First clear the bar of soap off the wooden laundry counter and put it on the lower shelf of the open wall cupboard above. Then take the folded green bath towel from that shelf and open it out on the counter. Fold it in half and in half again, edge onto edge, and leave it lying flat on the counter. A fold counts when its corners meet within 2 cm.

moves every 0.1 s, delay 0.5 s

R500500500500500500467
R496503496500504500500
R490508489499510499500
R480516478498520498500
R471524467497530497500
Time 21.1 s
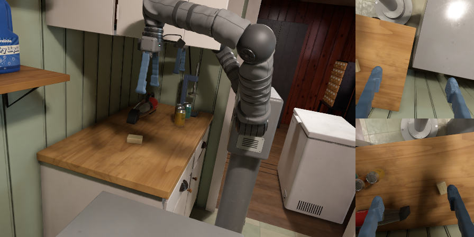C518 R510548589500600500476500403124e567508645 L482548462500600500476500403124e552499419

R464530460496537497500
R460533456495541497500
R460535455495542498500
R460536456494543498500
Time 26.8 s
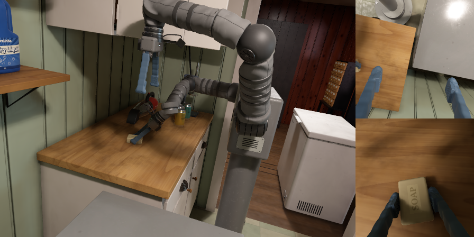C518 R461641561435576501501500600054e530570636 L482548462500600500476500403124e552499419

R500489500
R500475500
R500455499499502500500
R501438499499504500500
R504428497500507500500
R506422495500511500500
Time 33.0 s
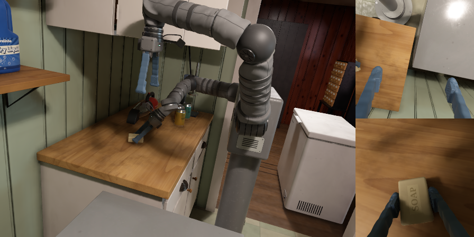C518 R463638560438578491486500599054e533570641 L482548462500600500476500403124e552499419

R517421498e514449499
R519422498e516452499
R520422498e517454499
R520422498e518455497
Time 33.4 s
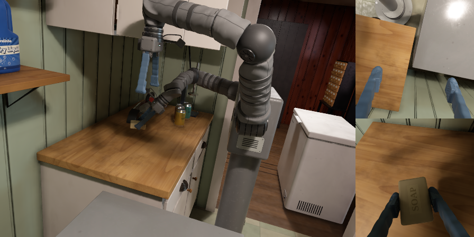C518 R464617560438578491486500599054e535558643 L482548462500600500476500403124e552499419

R520422497e519456496
R520422497e520457494
R521422497500501500500
R520422497
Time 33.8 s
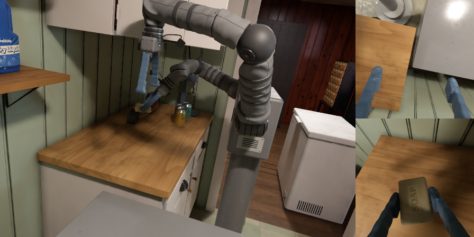C518 R470590559438578492487500599054e540539643 L482548462500600500476500403124e552499419

R518421496500502501500
R515421495500503501500
R512420495500504502500
R508420493500505503500
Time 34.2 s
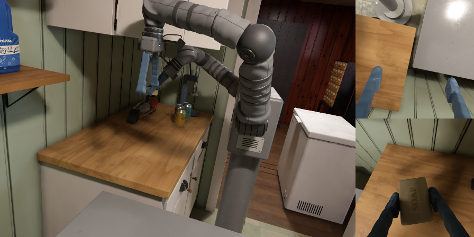C518 R476567559438578493488500599054e545526641 L482548462500600500476500403124e552499419

R504420492500506504500
R500420491500508504500
R496420489500509505500
R493420488500511506500
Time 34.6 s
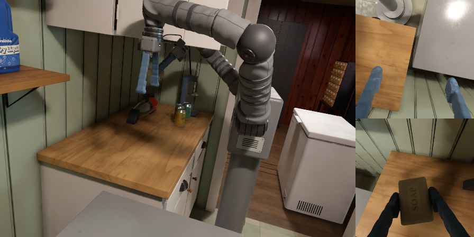C518 R481543558437578494490500600054e552514637 L482548462500600500476500403124e552499419

R489421487501512507500
R487424486501512508500
R487435488501511508500
R490449490500509507500
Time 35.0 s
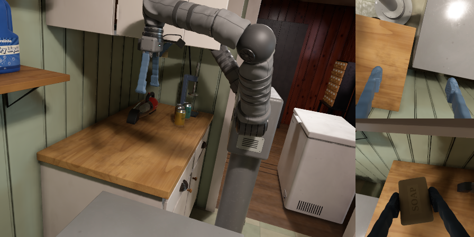C518 R482522556435576498496500600054e556504629 L482548462500600500476500403124e552499419

R493467495
hold
hold
hold
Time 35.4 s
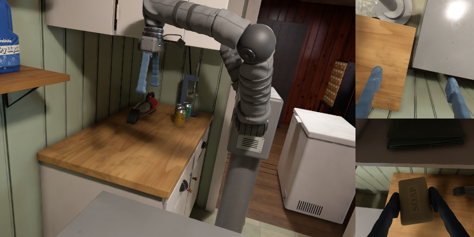C518 R479498552431572506508499600054e561493612 L482548462500600500476500403124e552499419

hold
hold
R500500511
R501500525500499499500
